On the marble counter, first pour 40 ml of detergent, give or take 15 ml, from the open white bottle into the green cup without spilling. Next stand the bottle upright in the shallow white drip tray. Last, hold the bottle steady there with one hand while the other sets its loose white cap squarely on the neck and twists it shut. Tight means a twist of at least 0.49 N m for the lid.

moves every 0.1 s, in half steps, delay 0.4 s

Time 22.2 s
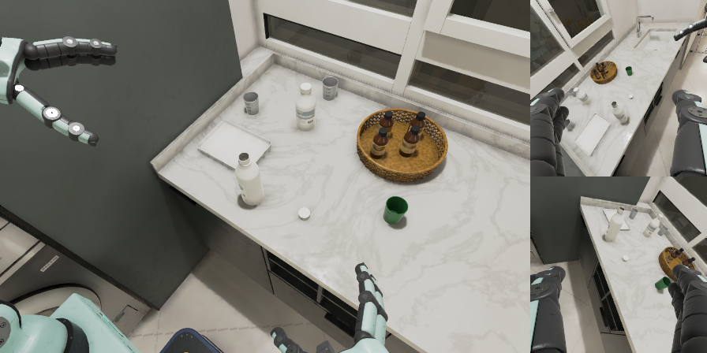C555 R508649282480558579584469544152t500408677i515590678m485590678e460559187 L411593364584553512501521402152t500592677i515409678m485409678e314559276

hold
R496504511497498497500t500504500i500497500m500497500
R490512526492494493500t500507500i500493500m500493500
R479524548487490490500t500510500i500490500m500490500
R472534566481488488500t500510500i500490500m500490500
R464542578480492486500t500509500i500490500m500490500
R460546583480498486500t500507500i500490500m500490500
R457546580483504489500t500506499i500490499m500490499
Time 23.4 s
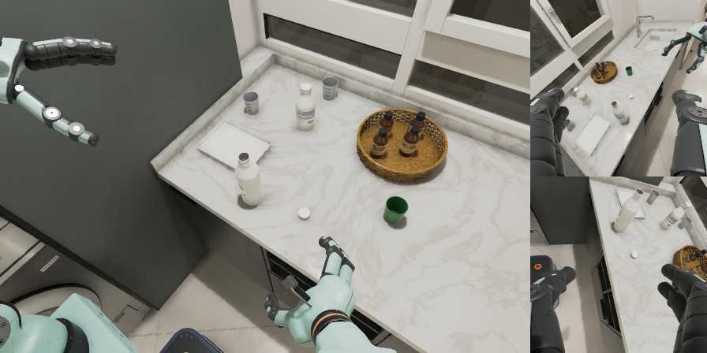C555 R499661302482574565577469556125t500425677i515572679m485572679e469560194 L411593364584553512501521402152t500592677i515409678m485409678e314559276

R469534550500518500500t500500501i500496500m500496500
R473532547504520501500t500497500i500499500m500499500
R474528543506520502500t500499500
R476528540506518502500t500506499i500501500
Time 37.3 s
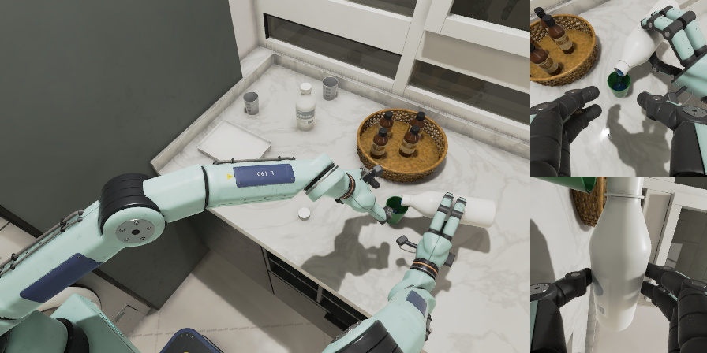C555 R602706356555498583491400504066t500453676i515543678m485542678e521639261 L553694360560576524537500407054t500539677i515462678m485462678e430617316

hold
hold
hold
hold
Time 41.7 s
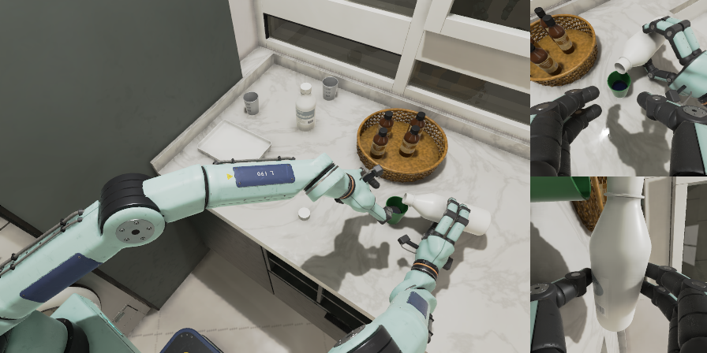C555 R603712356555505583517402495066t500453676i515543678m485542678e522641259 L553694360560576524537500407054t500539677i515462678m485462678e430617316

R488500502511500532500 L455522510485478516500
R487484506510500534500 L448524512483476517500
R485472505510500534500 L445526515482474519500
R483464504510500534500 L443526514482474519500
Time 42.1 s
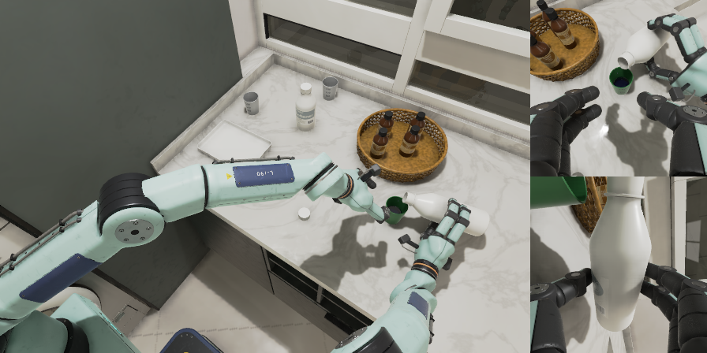C555 R602713356554507584524403492066t500453676i515543678m485542678e523641258 L550695361557578525541499409053t500538677i515463678m485463678e430617315

R481464505510500534500 L443528514481472520500
R481466505510498534500 L445528515481472520500
R477468508510498534500 L445528515482474519500
R478466506511500532500 L445528515482474519500
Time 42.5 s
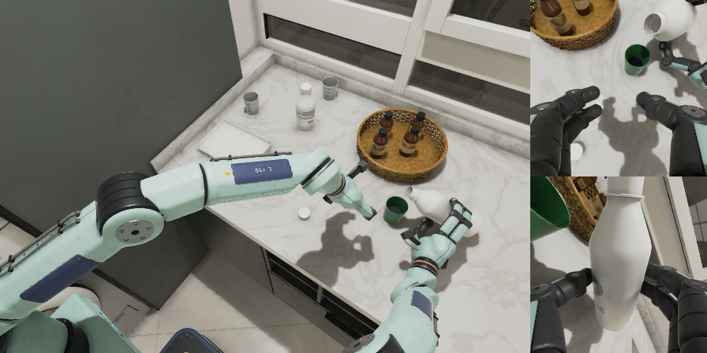C555 R600711357552513584547413484066t500453676i515543678m485542678e523635255 L540700364543587523556494418052t500538677i515463678m485463678e430617315

R475466507510500530500 L445528515482474519500
R481470505507498525500 L444528516481474520500
R485478505505498519500e497480490 L444528516481474520500
R493486501 L449528514484476517500
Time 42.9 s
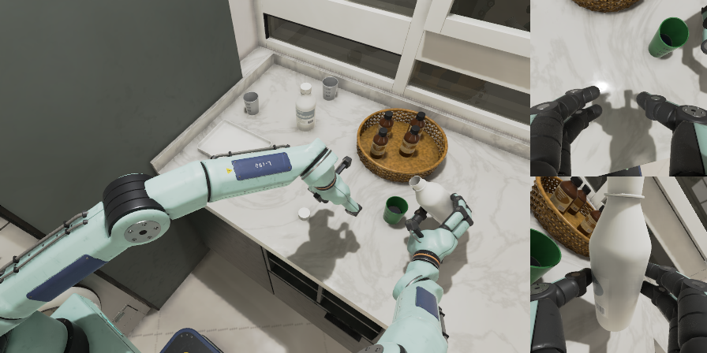C555 R595704358548519586568430478066t500453676i515543678m485542678e523627251 L527706367527595518573492432052t500538677i515463678m485463678e430620318

R495494502501500503500 L454524512485478516500
L464518509489484513500
R500498500 L474514507492488510500
L484506502
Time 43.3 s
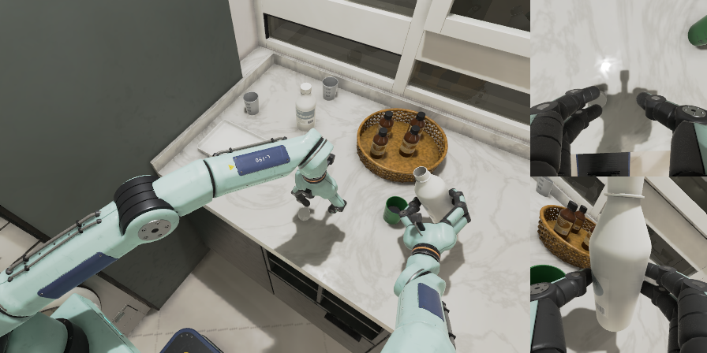C555 R591698359543523587580445474066t500453676i515543678m485542678e523621247 L515712370511599508585495448052t500538677i515463678m485463678e431628322

hold
hold
hold
L500520500499500502500t500498500i500502500m500502500
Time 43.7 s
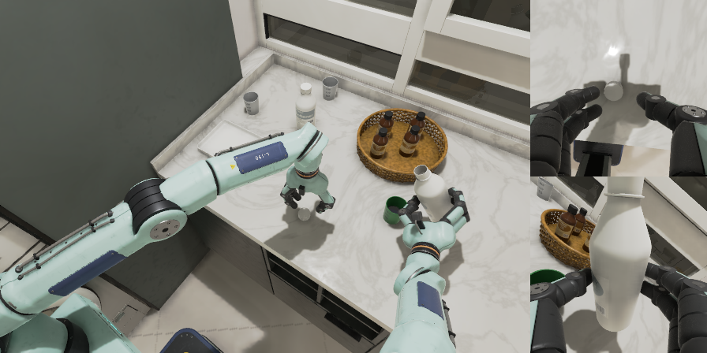C555 R591698360543523587581447474066t500453676i515543678m485542678e523620247 L507717372501600501592499460052t500538677i515463678m485463678e431637326

L498542499t500495500i500505500m500505500
R500500500 L498554499t500495500
L498548499t500495500i500505500m500505500
L498540499t500495500i500505500m500505500
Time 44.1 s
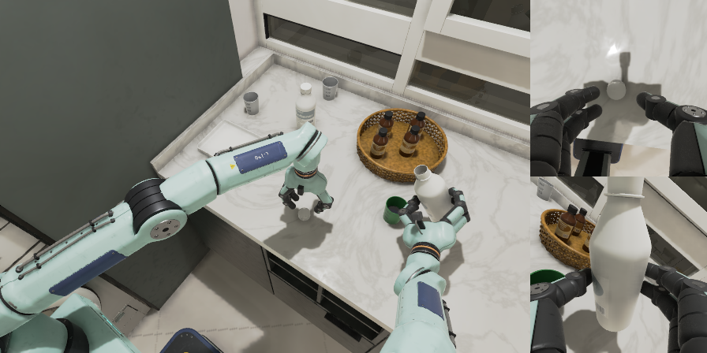C555 R591698360543523587581447474066t500453676i515543678m485542678e523620247 L506717372500600500592500460052t500538677i515463678m485463678e431636326

L500530500t500495500i500505500m500505500
L502514501t500495500i500505500m500505500
Lt500495500i500505500m500505500
Lt500495500i500505500m500505500
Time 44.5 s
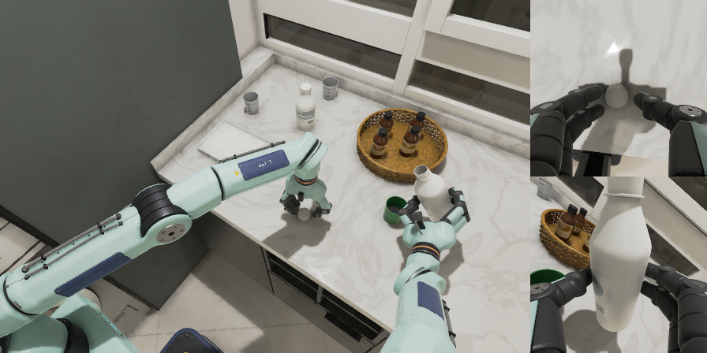C555 R591698360543523587581447474066t500453676i515543678m485542678e523620247 L506727372499600500592500460042t500533677i515468678m485468678e431642327

Lt500499500i500505500m500505500
R500498500 Lt500497499i500501499m500501499
L498504499t500494498i500503499m500503499
Lt500490497i500505498m500505498
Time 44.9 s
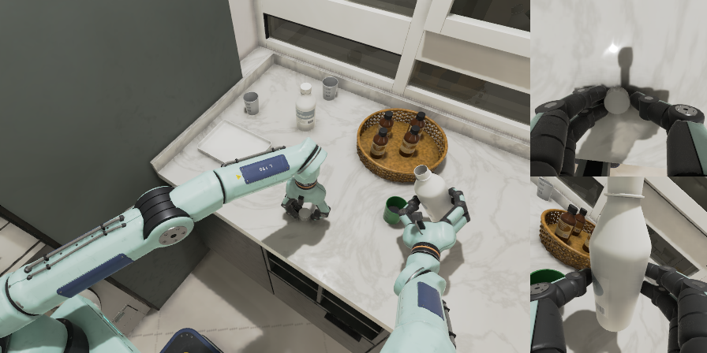C555 R591698360543523587581447474066t500453676i515543678m485542678e523620247 L506730372500600500592500460032t500528677i515474678m485474678e431645327

hold
L497502501t500491497i500507498m500507498
R500488500e500490500 L497492501e498498506
R500472500e500474500 L498476499e499480504
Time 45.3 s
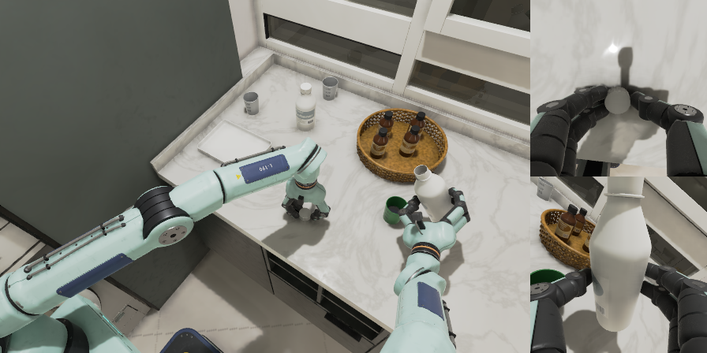C555 R591698360543523587581447474066t500453676i515543678m485542678e523620247 L507730372500600500592500460030t500527677i515475678m485475678e431645327

R498456499e498460499 L498458499e499462502
R498452499e498456499 L499452497500500500500e501460498
R500458500e500460500 L498456499e500462500
R499464502e502464501 L500464500e500464500
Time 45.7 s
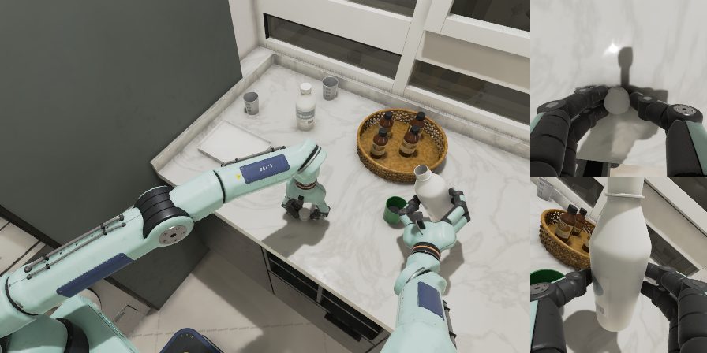C555 R591697360543523587581447474066t500453676i515543678m485542678e523620247 L506730372500600500592500460028t500526676i515475678m485475678e431644327

R498478499e503474503 L497478501e502476501
hold
L500502500
hold
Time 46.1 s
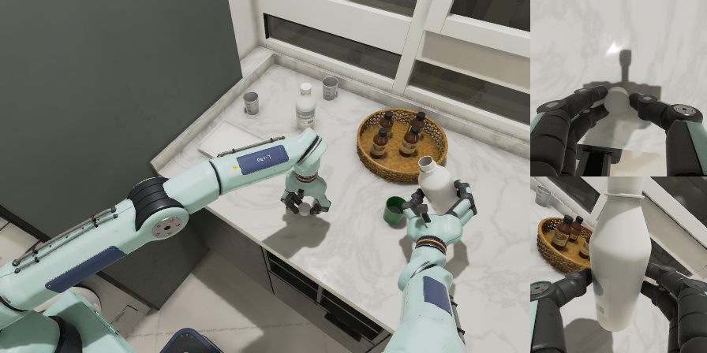C555 R591688360543523587581447474066t500453676i515543678m485542678e522611247 L506721372500600500592500460028t500526676i515475678m485475678e431636327

hold
R497496501502500501500 L498494499
R488498504502500505500 L494488504501496498500
R475498507504498512500 L490478509501494498500
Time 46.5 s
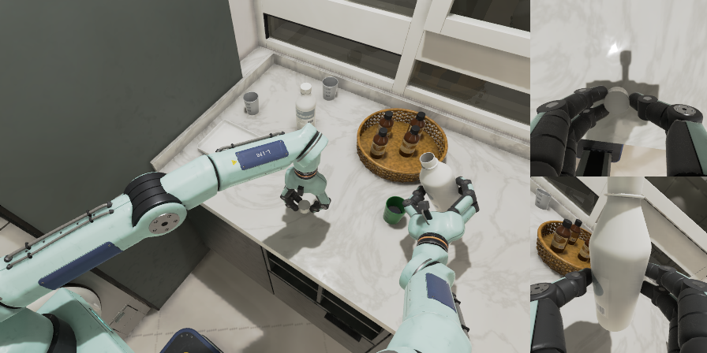C555 R591685360543523587581447474066t500453676i515543678m485542678e523608247 L506718372499600500592500460028t500526676i515475678m485475678e431633327

R461492512505498519500 L483464515503492497500
R452492518507498525500 L477458519506488496500
R442494520510498530500 L474450522505486493500
R437494522510498534500 L473446524505486493500
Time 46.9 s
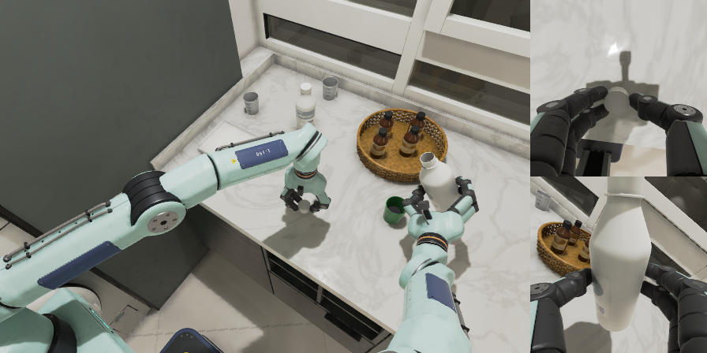C555 R590685360543523587582448474066t500453676i515543678m485542678e523608247 L506718372500600500592500461028t500526676i515475678m485475678e431630327

R432492525511496537500 L473444526507486494500
R429492528510496534500 L471444525506486496500
R421496531509494532500e499496504 L470446527504484495500
R409500539509492527500e495500513 L472448528504484495500
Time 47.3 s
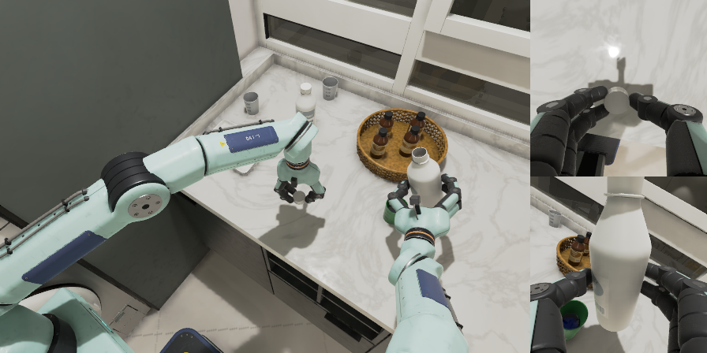C555 R580685364537525589590465472066t500453676i515543678m485542678e522606245 L502709376503600503595498469028t500526676i515475678m485475678e427616328

R405506544506490517500e490502524 L469448529504484495500
R405512544501490507500e486504535 L469450529503486497500
R406514547500490500500e484504541 L469450529503486497500
R405518548500490500500e482510546 L468452531503484497500
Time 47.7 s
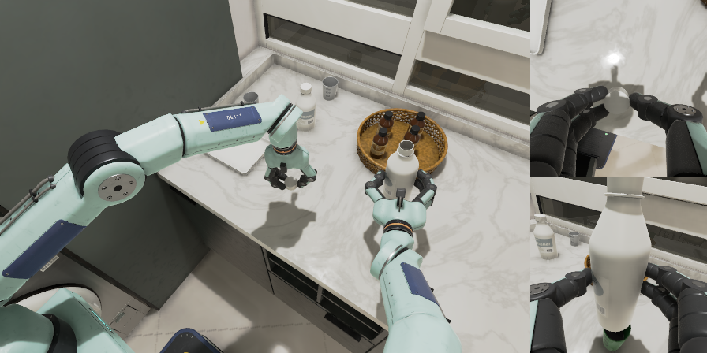C555 R565683370528527592596491473066t500453676i515543678m485542678e522605244 L496698382507599507598495479028t500526676i515475678m485475678e421602328

R405518548500490500500e479512548 L468452531503484497500
R406518547500490500500e477512547 L466454532501484498500
R406518547500488500500e476514549 L465454533501484498500
R406518547500488500500 L463456535501484498500
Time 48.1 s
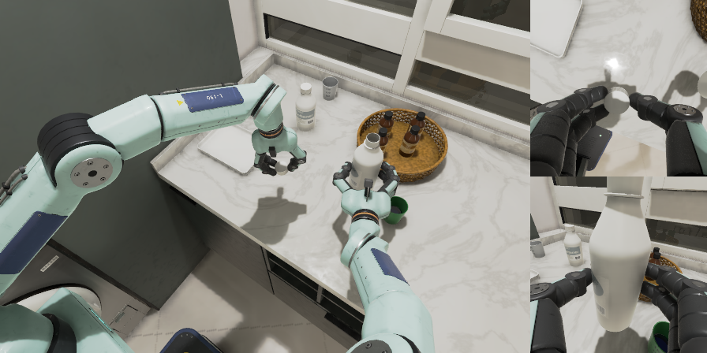C555 R544686379520527594598499480066t500453676i515543678m485542678e520605251 L490687388509599511599492490028t500526676i515475678m485475678e416593328

R406518547500490500500 L463458535501484498500
R406516547500490500500 L464460535498484499500
R405514548500490500500 L464462537498484499500
R405516548500490500500e460514551 L461464538498482499500
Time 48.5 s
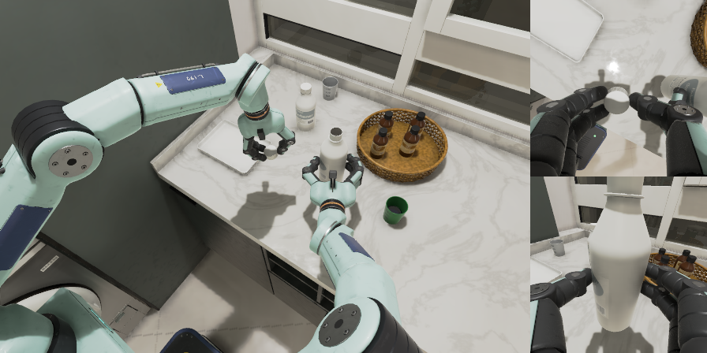C555 R524690390512527596599499487066t500453676i515543678m485542678e515608261 L483677395510599513599490502028t500526676i515475678m485475678e410587329

R405512548500490500500 L462464536497482501500
R406510547500490500500 L461464538496484500500
R404510546500490500500 L460468540496484500500
R405508548500490500500 L458468539496484500500
